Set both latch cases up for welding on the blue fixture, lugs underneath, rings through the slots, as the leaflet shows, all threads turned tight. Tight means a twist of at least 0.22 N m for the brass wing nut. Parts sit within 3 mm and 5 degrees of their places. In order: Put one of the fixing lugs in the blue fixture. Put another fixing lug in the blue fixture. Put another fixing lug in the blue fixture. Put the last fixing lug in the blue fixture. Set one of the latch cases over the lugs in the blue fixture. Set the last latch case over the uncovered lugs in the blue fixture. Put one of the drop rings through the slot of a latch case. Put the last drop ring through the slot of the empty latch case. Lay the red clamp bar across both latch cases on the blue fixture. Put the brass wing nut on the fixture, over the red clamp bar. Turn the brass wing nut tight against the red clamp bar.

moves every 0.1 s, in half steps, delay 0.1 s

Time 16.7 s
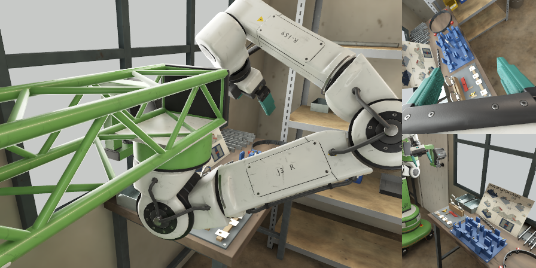C520 R537544431546566559564521426094e568536347

hold
R500494500
R500480500e500482500
R500464500e500464500
R498454500e500454500
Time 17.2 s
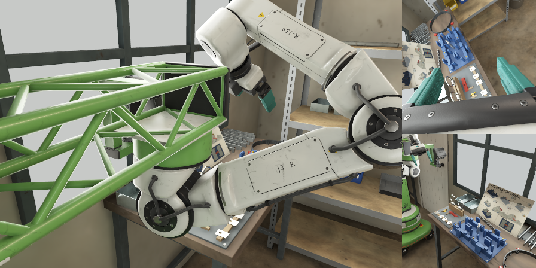C520 R537541431546566559564521426094e568535347

R500454500e500456500
R500462500e502460500
R500478500e502474500
hold
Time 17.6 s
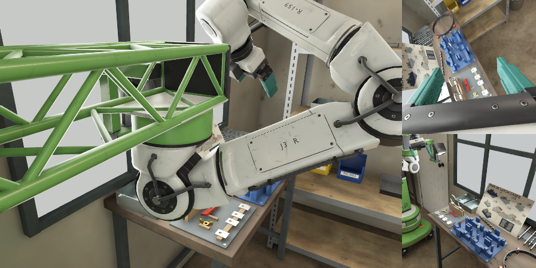C520 R537532431546566559564521426094e568524347

hold
hold
hold
hold
B502500499
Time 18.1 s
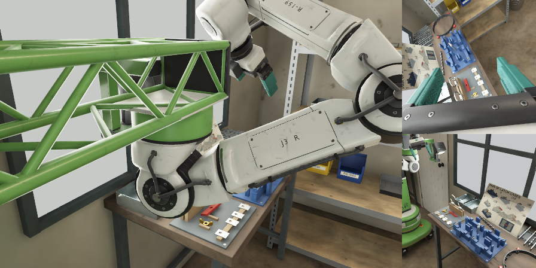C520 R537532431546566559564521426094e568524347

B507499498
B513498496
B519497494
B525497492
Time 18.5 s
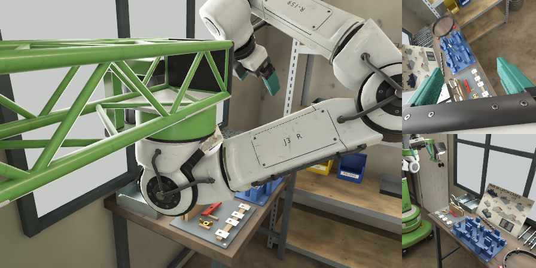C520 R539532433547566559563521426094e570524348

B530496490
B534496489
B537495488
B540495487
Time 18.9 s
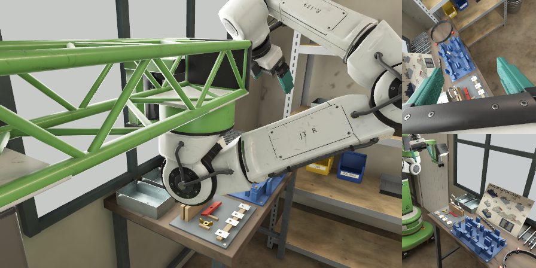C520 R551532441548566558561521424094e579524355

B541494487
B541494487
B540495487
B538495487
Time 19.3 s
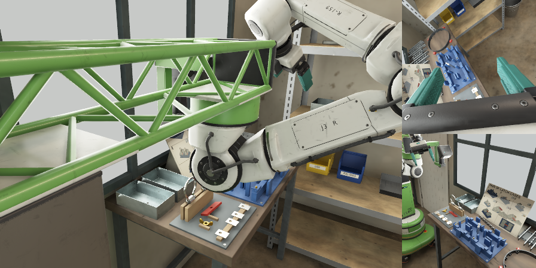C520 R568532451551566556558521422094e592524365

B535495489
B530496490
B526497492
B521497493
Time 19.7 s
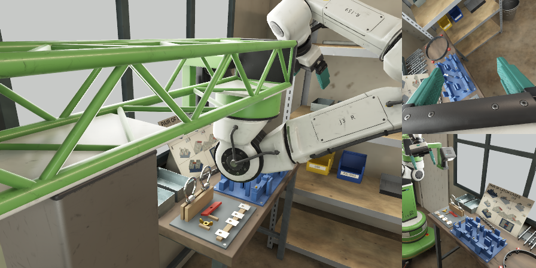C520 R582533460553566554555521419094e604524372

B514498495
B507499498
hold
B501497503
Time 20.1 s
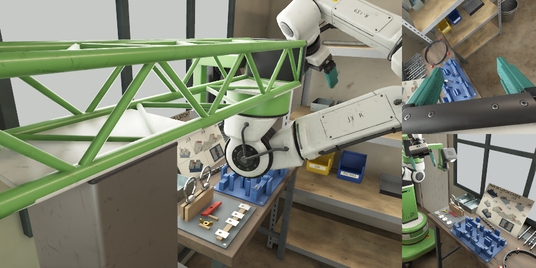C520 R589532463553566553554521419094e609524375

B500492506
B500488510
B500485514
B501481518
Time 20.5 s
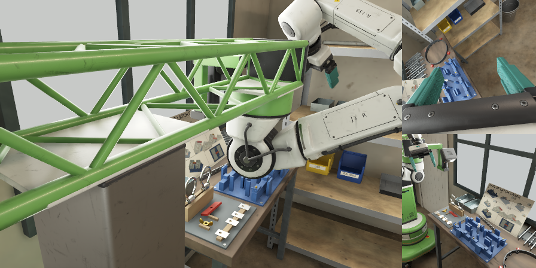C520 R589532463552566554556521420094e611524376

B501476521
B501472524
B501469527
B501466531
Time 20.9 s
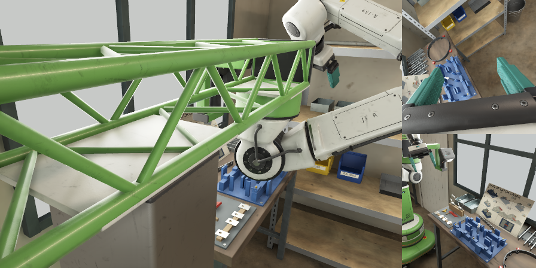C520 R590532464549566557561521423094e617524378

B502463534
B502459536
B502456539
B503453542
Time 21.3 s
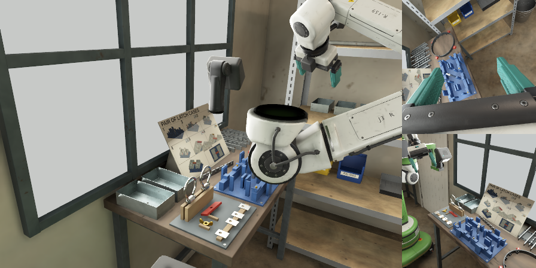C520 R590532466543566562568521430094e627524383

B503450544
B503448546
B503446548
B504444550
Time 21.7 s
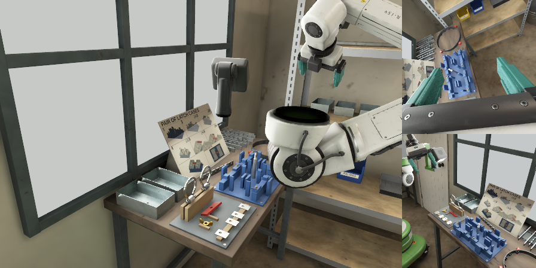C520 R591532467534566567577521440094e638524391

B504442552
B504440553
B504439554
B504439555
